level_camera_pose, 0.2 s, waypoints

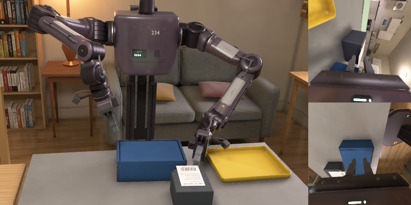R -116 542 1071, 35 94 3, -16 3 99, 22. L 172 633 999, -30 21 -93, 2 -97 -23, 24. Base. Camera 1493, 2 38 92, 100 -4 0
R471635518535594503484503599022 L543658500470521407502403477024 B500500500

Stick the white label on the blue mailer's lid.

R471635518534594503484503599022 L542658497470521407502403478024
